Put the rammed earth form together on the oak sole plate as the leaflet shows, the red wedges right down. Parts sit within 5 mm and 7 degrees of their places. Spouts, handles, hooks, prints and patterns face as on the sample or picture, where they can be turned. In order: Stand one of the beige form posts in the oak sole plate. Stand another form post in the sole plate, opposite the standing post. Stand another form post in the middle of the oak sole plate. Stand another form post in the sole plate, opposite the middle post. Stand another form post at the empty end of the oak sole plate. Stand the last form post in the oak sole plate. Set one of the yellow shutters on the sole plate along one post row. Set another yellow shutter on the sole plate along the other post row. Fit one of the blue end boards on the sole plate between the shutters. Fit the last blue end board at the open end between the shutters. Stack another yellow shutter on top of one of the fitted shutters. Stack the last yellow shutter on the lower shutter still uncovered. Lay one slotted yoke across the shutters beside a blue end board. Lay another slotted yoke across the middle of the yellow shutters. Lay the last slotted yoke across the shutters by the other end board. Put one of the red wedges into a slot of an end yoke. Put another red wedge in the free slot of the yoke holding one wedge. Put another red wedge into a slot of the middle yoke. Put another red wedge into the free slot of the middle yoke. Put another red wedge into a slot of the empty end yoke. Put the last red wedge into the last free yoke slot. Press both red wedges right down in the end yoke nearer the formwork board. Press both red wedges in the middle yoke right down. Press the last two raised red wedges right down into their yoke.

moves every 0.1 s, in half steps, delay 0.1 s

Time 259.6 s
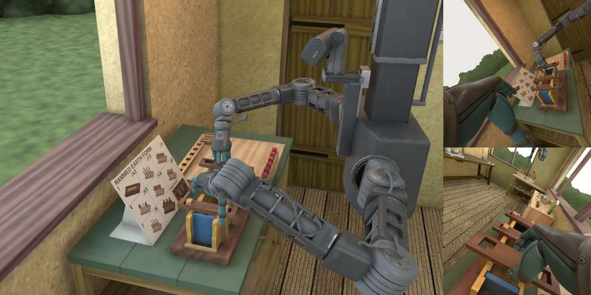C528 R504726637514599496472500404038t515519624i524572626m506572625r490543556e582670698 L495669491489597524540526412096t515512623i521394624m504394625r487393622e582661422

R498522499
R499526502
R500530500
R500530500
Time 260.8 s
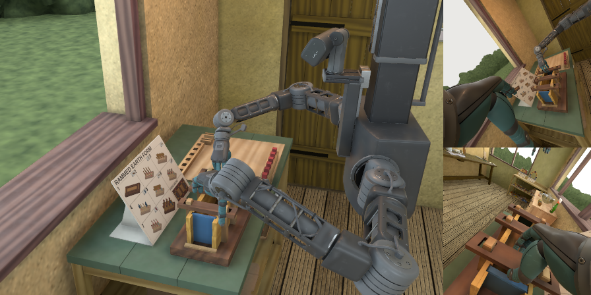C528 R503735637514599495473499404040t515518624i524572626m506573626r490543556e581674697 L495669491489597524540526412096t515512623i521394624m504394625r487393622e582661422

Rt499498500i500502500m500502500
Rt500497500i500504500m500504500
Rt500495500i500508500m500507500r500499502
Rm500506500r500498506
Rt500498500i500503500m500503500r500497507
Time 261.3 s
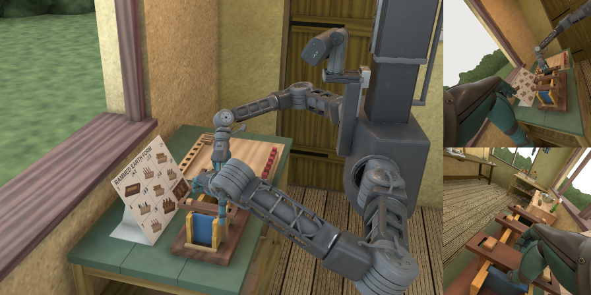C528 R503735637514599495473500404052t514513624i524580626m506579626r490542558e581674697 L495669491489597524540526412096t515512623i521394624m504394625r487393622e582661422

Rt501500500r500498506
R500490500t501501500r500499504
R500470500e499482502
R510456511r500500502e512480508
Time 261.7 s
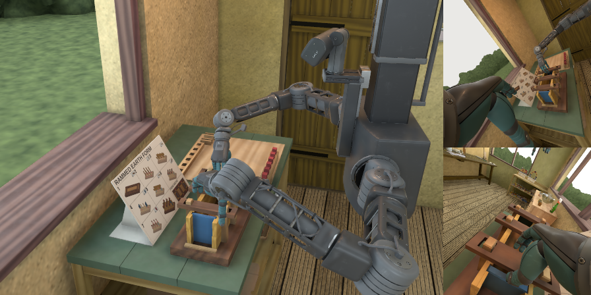C528 R504734637515599495473500404052t515513624i524580626m506580626r490540565e581672698 L495669491489597524540526412096t515512623i521394624m504394625r487393622e582661422

R528456530e539484518
R551468550501500503500e566488526
R567480562503500507500e588482530
R574494569505500508500
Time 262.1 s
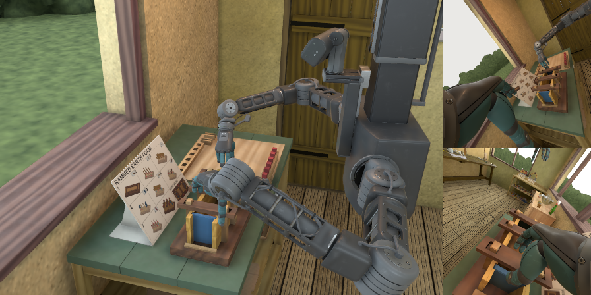C528 R511726644513599496473500404052t515513624i524580626m506580626r490540566e594669703 L494669491489597524540526412096t515512623i521394624m504394625r487393622e582661422

R575502572505500508500
R575512572503498507500
R574520569502498508500
R573530568503498509500
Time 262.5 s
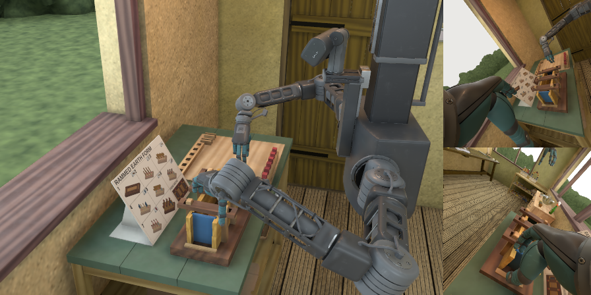C528 R528728661505600498473500404052t515513624i524580626m506580626r490540566e615666706 L495669491489596524540526412096t515512623i521394624m504394625r487393622e582661422

R569540566505500508500
R564552563503500507500
R555564555503498507500
R546572544505498508500
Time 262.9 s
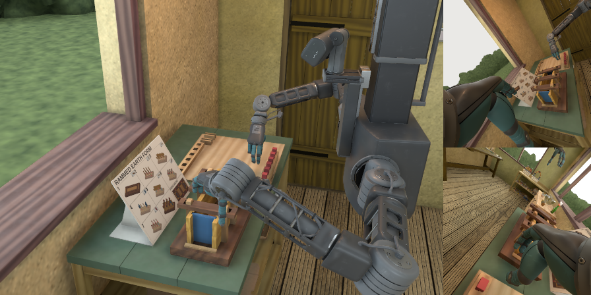C528 R541738675499600500474500403052t515513624i524580626m506580626r490540566e629664705 L495669491489597524540526412096t515512623i521394624m504394625r487393622e582661422

R531572530503500507500
R518562516
R509544508502500501500
R503526502
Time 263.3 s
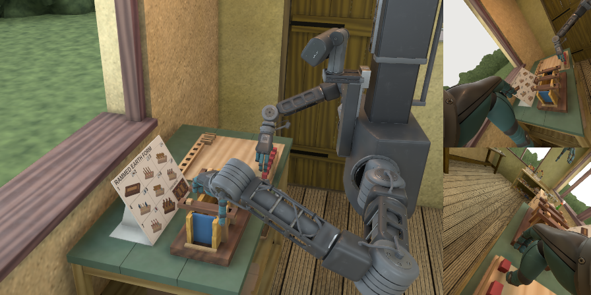C528 R546750679496600501474500403052t515513624i524580626m506580626r490540566e631664705 L495669491489597524540526412096t515512623i521394624m504394625r487393622e582661422

R501510503
hold
R500500500
hold
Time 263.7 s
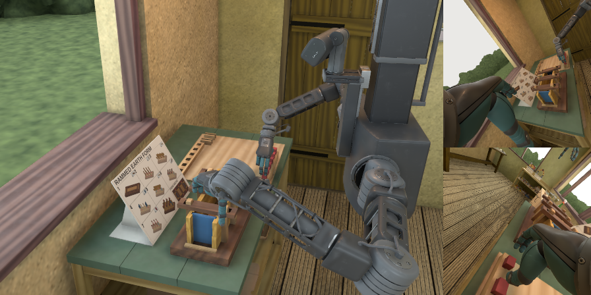C528 R546752679496600502474501403052t515513624i524580626m506580626r490540566e630664705 L495669491489597524540526412096t515512623i521394624m504394625r487393622e582661422

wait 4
R497500501
hold
hold
hold
Rt500506500i500494500m500494500
Rt500504500i500498500m500498500
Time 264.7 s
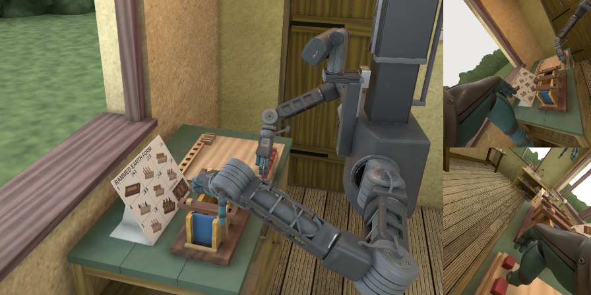C528 R546753679496600502474501403051t515514624i524580626m506580626r490540566e630664705 L495669491489597524540526412096t515512623i521394624m504394625r487393622e582661422

Rt501517498i499491499m500492498r500501498
Rt500504500i500494500m500494500r500501500
Rt500502500i500495500
Rt499500501i500497500m500497501r500500501
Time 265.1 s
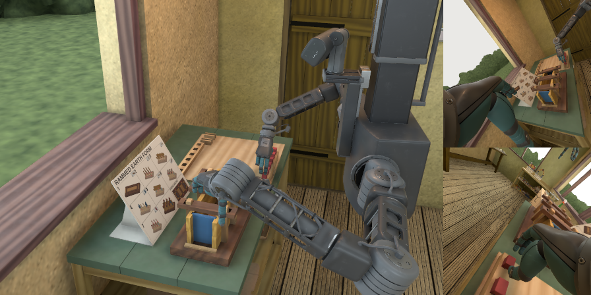C528 R546752679496600502474501403032t516524624i523571625m506572625r490541565e630664705 L495669491489597524540526412096t515512623i521394624m504394625r487393622e582661422

Rt501513497i499493498m500494498r500500499
Rt500501500i500499500m500498500r500499500
R500502500
R499516497498500499500m500502501
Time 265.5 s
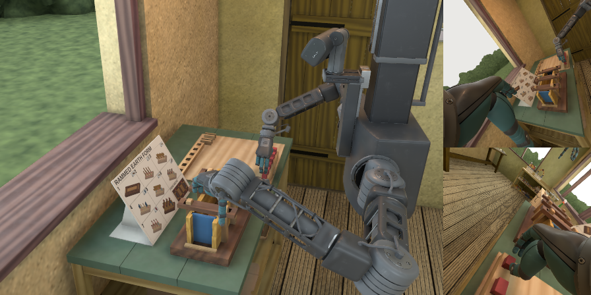C528 R546753679496600502474501403024t516529623i523567625m506568625r490540566e630664705 L495669491489597524540526412096t515512623i521394624m504394625r487393622e582661422

R499530497
R499532497498502499500
R500526500
hold
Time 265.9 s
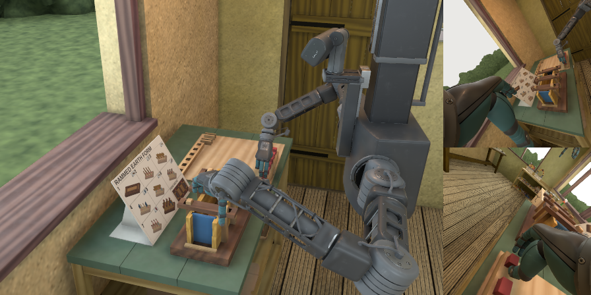C528 R545758679497600501473500404029t515525624i523569625m506569625r490540566e627665705 L495669491489597524540526412096t515512623i521394624m504394625r487393622e582661422

R500504500
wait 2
Rt500504500i500495500m500495500
hold
Rt500504500i500495500m500495500
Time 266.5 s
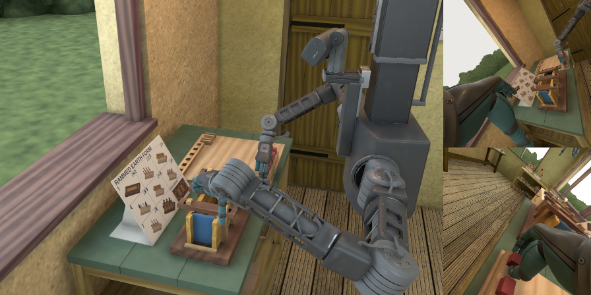C528 R546759679497600501473500404025t515526624i524566626m506566626r490540566e627665705 L495669491489597524540526412096t515512623i521394624m504394625r487393622e582661422

Rt500503500i500495500m500494500
Rt500503500i500495500m500494500
Rt500502499i500498499m500498499
Rt500509497i499496498m500497497r500501498
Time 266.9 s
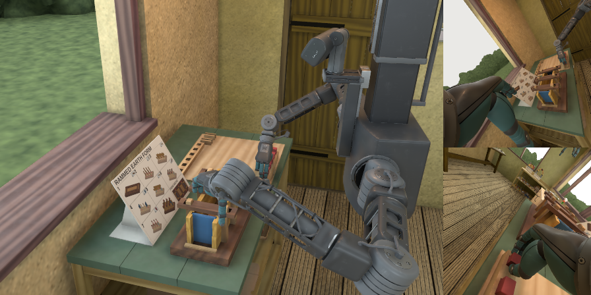C528 R545759679497600501473500404019t515528624i524562626m506562626r490540566e627665705 L495669491489597524540526412096t515512623i521394624m504394625r487393622e582661422

Rt501515495i499494497m500494496r500500497
Rt501517495i499493498m500493497r500500497
Ri499492498r500500497
Rt501515496m499492497r500500497
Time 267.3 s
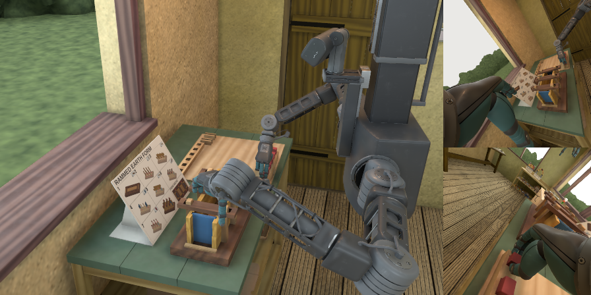C528 R546759679497600501473500404017t515530623i524562625m507562625r490540563e627665705 L495669491489597524540526412096t515512623i521394624m504394625r487393622e582661422

Rr500500497
R500490500r500500497
R502470501
R503452499t502515496r500501498
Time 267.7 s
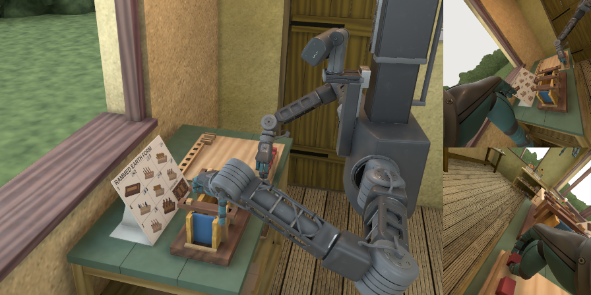C528 R546758679497600501473500404017t515530624i524562625m506562625r490540559e628665705 L495669491489597524540526412096t515512623i521394624m504394625r487393622e582661422

R503444499
R498434496e525498497
R493422493r500501499
R483416479
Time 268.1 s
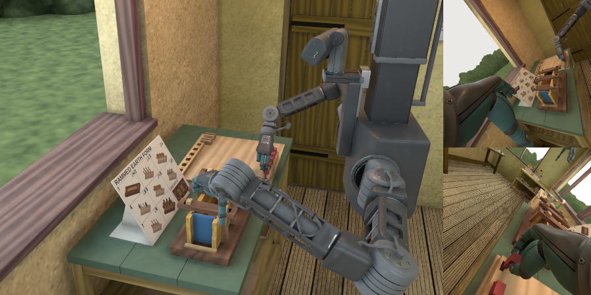C528 R545742678497600501473500404017t515530624i524562625m506562625r490542557e634663704 L495669491489597524540526412096t515512623i521394624m504394625r487393622e582661422

R466418464498500499500
R450426449m500493497r500501499
R440436438
R436446430
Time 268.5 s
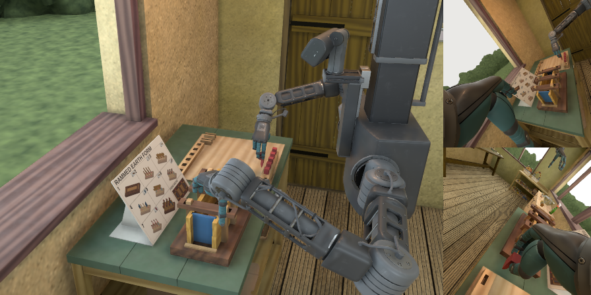C528 R536727668497600501473500404017t515530624i524562625m506562625r490543556e628664705 L495669491489597524540526412096t515512623i521394624m504394625r487393622e582661422

R432456425498500499500
R430464424
R430470424
R427472424
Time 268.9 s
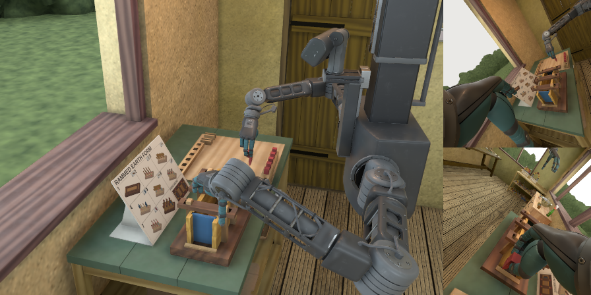C528 R522718652498600501473500404017t515530624i524562625m506562625r490543556e610666706 L495669491489597524540526412096t515512623i521394624m504394625r487393622e582661422

R428476423498502499500e403502488
R427480422
R427484422
R428488420500500500500
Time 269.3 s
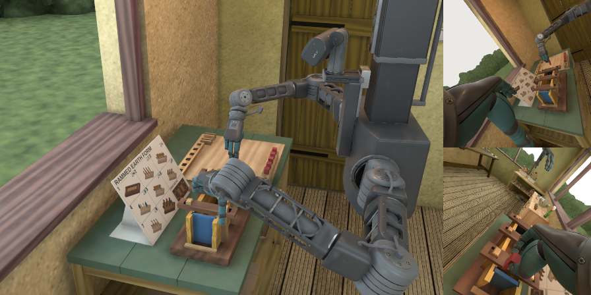C528 R507714635499600501473500404017t515530624i524562625m506562625r490543556e590667701 L495669491489597524540526412096t515512623i521394624m504394625r487393622e582661422

R428490420
R427492422498500499500
R427494422e414496449
R428496420e415490443
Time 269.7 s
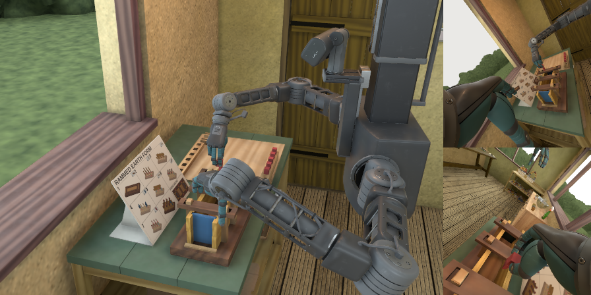C528 R493712621500600500473500404017t515530624i524562625m506562625r490543556e570667691 L495669491489597524540526412096t515512623i521394624m504394625r487393622e582661422

R428496420 Le500500500
R427500422500500500500
R427502422
R432512425500502500500
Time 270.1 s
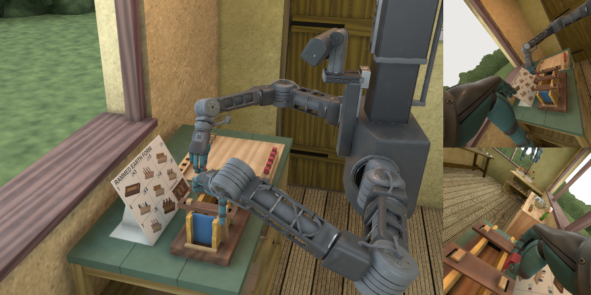C528 R478712603501600500473501404017t515530624i524562625m506562625r490543556e553666676 L494669491489597524540526412096t515512623i521394624m504394625r487393622e582661422

R440512435
R453512448
R468512465
R483510482500500500500
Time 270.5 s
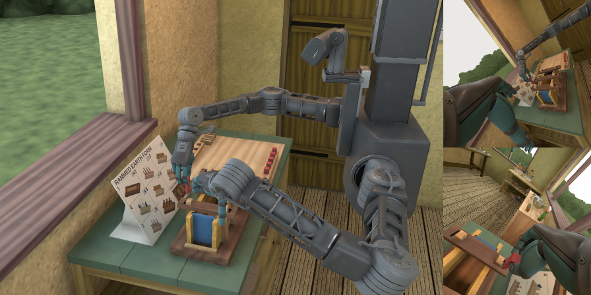C528 R467714590501600500472501404017t515530624i524562625m506562625r490543556e544668663 L495669491489597524540526412096t515512623i521394624m504394625r487393622e582661422

hold
R498500499
R499500502499500502500
hold
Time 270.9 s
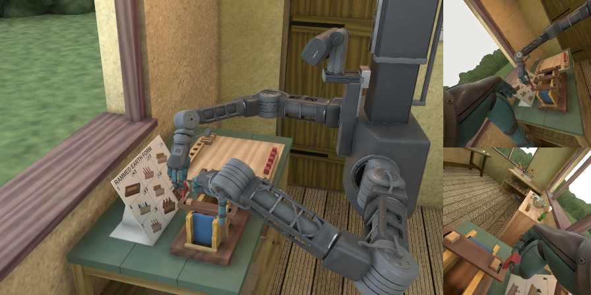C528 R465715589501600500472501404017t515530624i524562625m506562625r490543556e544668661 L495669491489597524540526412096t515512623i521394624m504394625r487393622e582661422

hold
hold
hold
R504512500502498497500
R507524500503498495500
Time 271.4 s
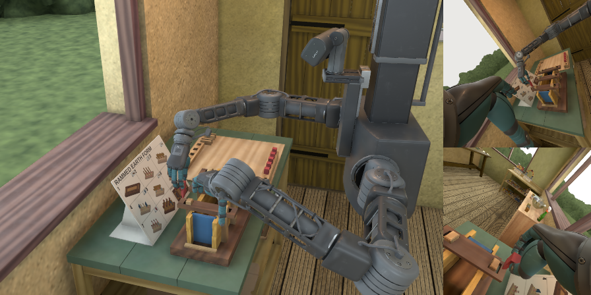C528 R465716589501600501473501404017t515530624i524562625m506562625r490543556e544669661 L495669491489597524540526412096t515512623i521394624m504394625r487393622e582661422

R507528500502498494500
R504524500
R502518501
R500514500
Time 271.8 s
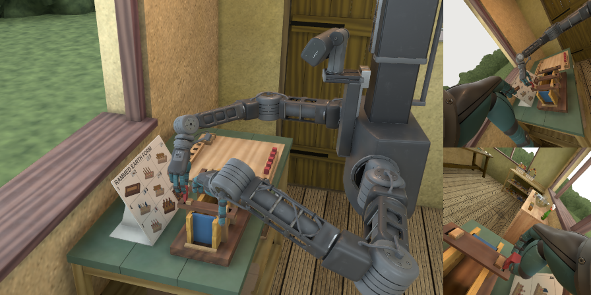C528 R467721589504600501474502404017t515530624i524562625m506562625r490543556e544671661 L495669491489597524540526412096t515512623i521394624m504394625r487393622e582661422

R500510500
hold
hold
hold
hold
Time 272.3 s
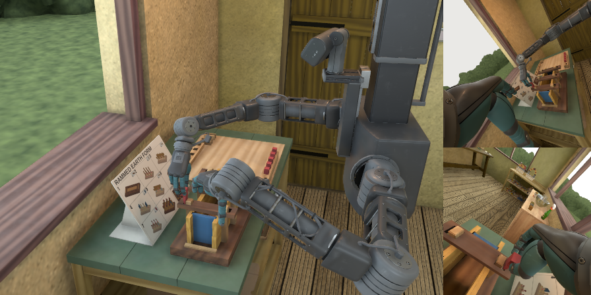C528 R466722589504600501473502404018t515530624i523562625m506562625r490543556e544671661 L494669491489597524540526412096t515512623i521394624m504394625r487393622e582661422

Rt500508498i499496499m500497499
Rt500499500i500499500m500499500
Rt500498500i500502500m500502500
Rt500496500i500504500m500504500
Rt500494500i500509500m500508500r500499502
Ri500507500r500499505
Rt500498500r500499505
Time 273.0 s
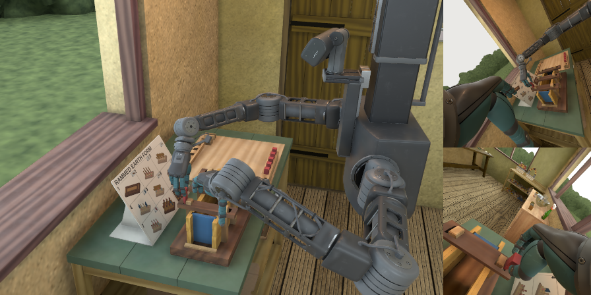C528 R467722589504600501474502404030t515524624i524569626m506568625r490542557e544672661 L495669491489597524540526412096t515512623i521394624m504394625r487393622e582661422

Rr500499506
R499486502r500499505
R499464502r500499504
R508448510500502500500
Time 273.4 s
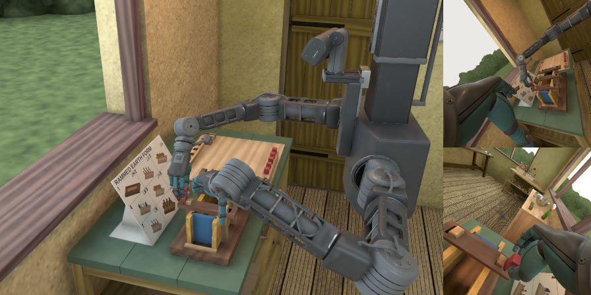C528 R466719589504600501473502404033t515523624i524571625m506571625r490541565e544670661 L495669491489597524540526412096t515512623i521394624m504394625r487393622e582661422

R524446530500504500500e522468540 Le502500501
R544456554502510501500
R560474572502520501500
R569490581500528500500
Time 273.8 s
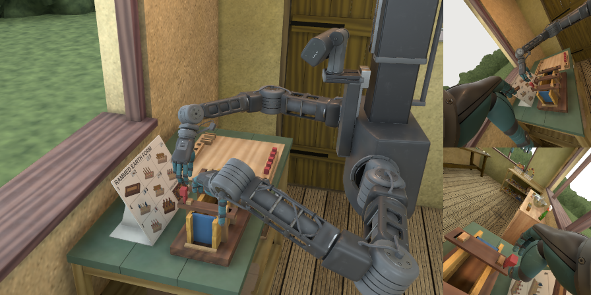C528 R473710597503600502468503405033t515523624i524571625m506571625r490540566e552665674 L494669491489596524540526412096t515512623i521394624m504394625r487393622e582661422

R568500582500534500500
R567506581500536500500e593490581
R568510579502536501500e595492574
R568514579502536501500e600494562
